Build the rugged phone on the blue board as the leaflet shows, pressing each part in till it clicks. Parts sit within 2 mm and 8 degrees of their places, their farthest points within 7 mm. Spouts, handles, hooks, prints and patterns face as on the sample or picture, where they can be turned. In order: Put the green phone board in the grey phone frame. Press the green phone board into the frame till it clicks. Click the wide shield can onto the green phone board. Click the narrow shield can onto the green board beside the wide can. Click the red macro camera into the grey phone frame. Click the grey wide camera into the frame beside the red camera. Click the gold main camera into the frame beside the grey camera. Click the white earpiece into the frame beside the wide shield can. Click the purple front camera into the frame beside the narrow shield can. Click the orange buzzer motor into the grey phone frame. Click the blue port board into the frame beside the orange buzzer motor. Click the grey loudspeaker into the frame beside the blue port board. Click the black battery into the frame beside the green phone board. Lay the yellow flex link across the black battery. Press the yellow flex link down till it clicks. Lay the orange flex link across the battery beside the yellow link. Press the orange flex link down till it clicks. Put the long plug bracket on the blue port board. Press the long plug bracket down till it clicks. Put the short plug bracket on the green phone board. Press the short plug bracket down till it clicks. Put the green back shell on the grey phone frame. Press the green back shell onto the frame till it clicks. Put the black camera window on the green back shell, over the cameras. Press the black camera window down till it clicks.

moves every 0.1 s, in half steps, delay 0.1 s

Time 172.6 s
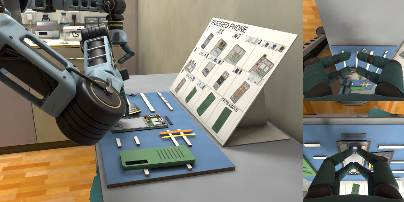C522 R475584437524597507475500597009t518491631i519516632m481506630r481495630e470549359 L465568510504598481597500524012t519514609i519486609m481486609r481514609e390511545

R499516497
R497514497
R499512497
R499508497
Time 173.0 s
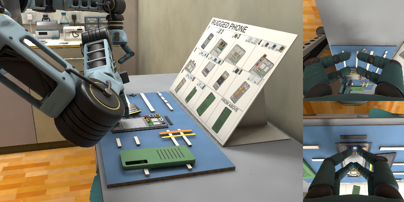C522 R475586437524597506476500597009t518491631i519516632m481506630r481495630e469550359 L465568510504598481597500524012t519514609i519486609m481486609r481514609e390511545

R499508497
R499508497
R499510497
R499514497
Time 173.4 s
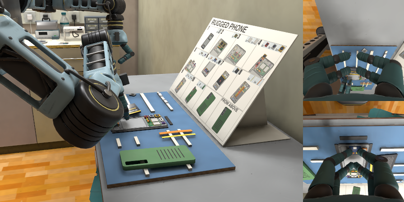C522 R475587437524597507476499597009t518490631i519516632m481506630r481495630e469550359 L465568510504598481597500524012t519514609i519486609m481486609r481514609e390511545

R499516497
hold
hold
hold
R499518497
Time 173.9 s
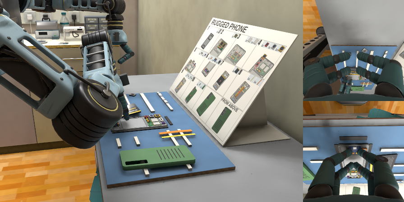C522 R474587437524597507476499597010t518490631i519516632m481506630r481495630e469550359 L465568510504598481597500524012t519514609i519486609m481486609r481514609e390511545

R499522497
R499524497
R499526496
hold
hold
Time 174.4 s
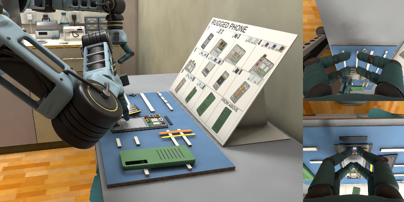C522 R475588437524597507476499597010t518490631i519516631m481506630r481495630e469550359 L465568510505598481597500524012t519514609i519486609m481486609r481514609e390512545

R499526497
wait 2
Lt500502503i500498503m500498503r500502503
Lt500512514i500488514m500487514r500512514
Lt500529521i500469522m500468522r500532522
Lt500542518i500456519m500456519r500544519
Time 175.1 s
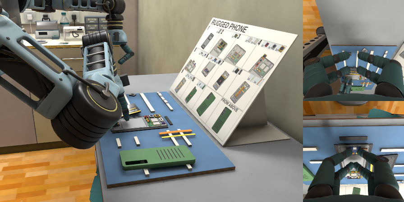C522 R475588437524597507476499597010t518490631i519516631m481506630r481495630e469550359 L465568510505598481597500524019t519518614i519483613m481483613r481517613e390512545

Lt500536508i500461509m500461509r500539509
Li500477502m500478502r500523502
Lt500510499i500488499m500488499r500512499
Rm500486492r500514492
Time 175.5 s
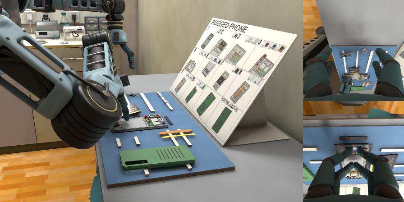C522 R475588437524597507476499597010t518490631i519516631m481506630r481495630e469550359 L465568510505598481597500524108t519562632i519438632m481438632r481562632e390512545

Rm500487492r500513492 Lt500503500i500497499
R499518497t501513495i500480492m500489493r500511493 Lt500488500i500511500m500511500r500489500
R499504497t501505498i500487496m500498497r500501497 Lt500488500i500512500
R499496497t501497500i500496499m500509501r500490501 Lt500490499i500511499m500510499r500489499
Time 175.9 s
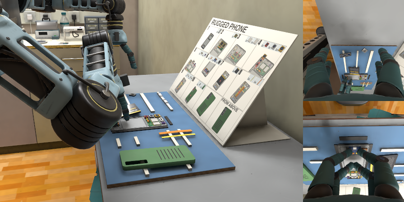C522 R475588437523597507476499597010t518490631i519516631m481506629r481495630e469550359 L465568510505598481597500524110t519563632i519437632m481436632r481564632e390512545

R497494497t501494500i500499500m500512502r500487502 Lt500490499i500509499m500509499r500491499
R497492495t501494500i500501500 L502498492501506498500t500489500i500510500m500510500r500490500
R497490495i500501500m500506501r500494501 L509500484499516497500t500488500i500512500m500511500r500488500
R499482496t500499500r500498500 L523510474496534499500t500488500i500512500m500511500r500488500e541516496
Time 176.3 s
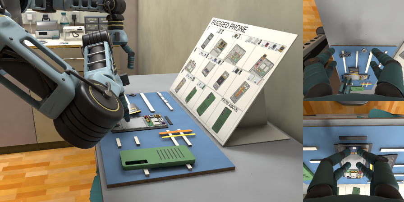C522 R474587437524597506476500597016t519484631i519516631m481516631r481483631e469550359 L465568510505598481597500523077t519545631i519452631m481452631r481548631e391512545

R499474497m500500501 L539528462494554500500t500488500i500511500m500511500r500489500e566528491
R502458494i500497499m500499500r500502499 L544536459494560500500t500488500i500511500m500511500r500489500
R504440487500498500500t500505498i500491497m500493497r500508497 L536534465496550499500t500488500i500512500m500511500r500488500
R509424471500494500500t500501500i500497499m500498499r500501500 L523526474498536499500t500488500i500512500m500512500r500488500
